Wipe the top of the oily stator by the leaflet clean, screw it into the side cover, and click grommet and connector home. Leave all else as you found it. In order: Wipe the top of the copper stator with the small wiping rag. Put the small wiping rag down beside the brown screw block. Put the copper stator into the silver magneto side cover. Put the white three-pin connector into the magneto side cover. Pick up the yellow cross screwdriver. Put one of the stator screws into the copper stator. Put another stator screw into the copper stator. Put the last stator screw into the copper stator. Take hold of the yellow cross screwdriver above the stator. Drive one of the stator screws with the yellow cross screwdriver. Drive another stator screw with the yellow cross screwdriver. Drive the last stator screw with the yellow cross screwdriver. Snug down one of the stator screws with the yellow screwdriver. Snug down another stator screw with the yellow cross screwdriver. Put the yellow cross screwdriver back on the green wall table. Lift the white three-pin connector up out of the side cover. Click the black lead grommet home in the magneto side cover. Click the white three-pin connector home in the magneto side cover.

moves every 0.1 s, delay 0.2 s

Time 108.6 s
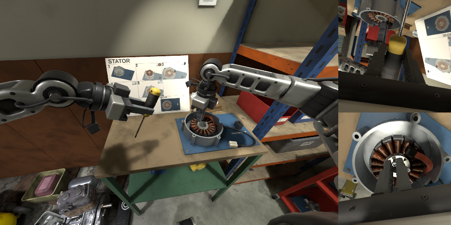C540 R532589340500600500563500577008e595539305 L483558324573555540452500588030e383533261 E486540

R500504500500544500500
R500500500501554501500
R500500500501556500500
R500500500500557500500
R500500500500557500500e499498501
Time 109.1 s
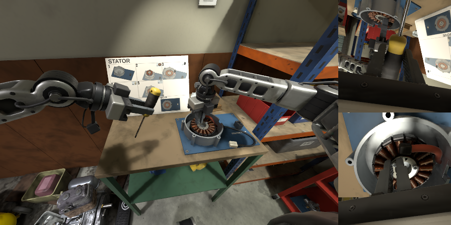C540 R532592340500600500597500525008e595542305 L483558324573555540452500588030e383533261 E486540

R500500500500556500500
R500500500500556500500
R500500500500557500500
R500500500500557500500
R500500500500556500500
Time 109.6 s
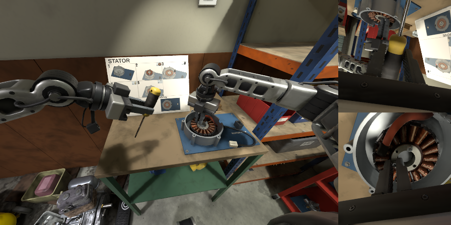C540 R532591340500600500571500430008e595542305 L483558324573555540452500588030e383533261 E486540

R500500500500556500500
R500500500500557500500
R500500500500557500500
R500500500500556500500
R500500500500556500500
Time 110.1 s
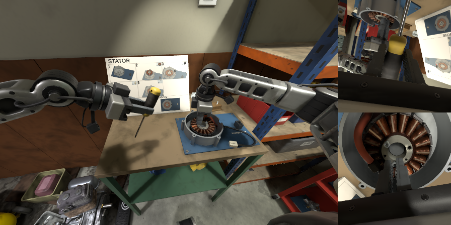C540 R532592340500600500476500403008e595543305 L483558324573555540452500588030e383533261 E486540

R500500500500557500500e500499500
R500500501500557500500
R500500501500557500500
R500500501500557499500
R500500501500557499500
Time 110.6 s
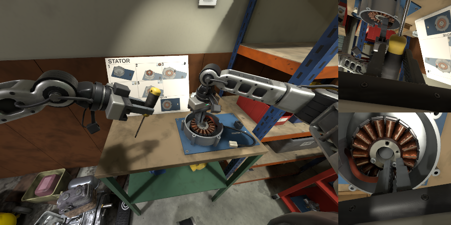C540 R532592340500600500404500471008e594544305 L483558324573555540452500588030e383533261 E486540

R500500501500556500500
R500500501501556500500
R500500501501557500500
R500500501500557500500
R500500501500557500500e500499500
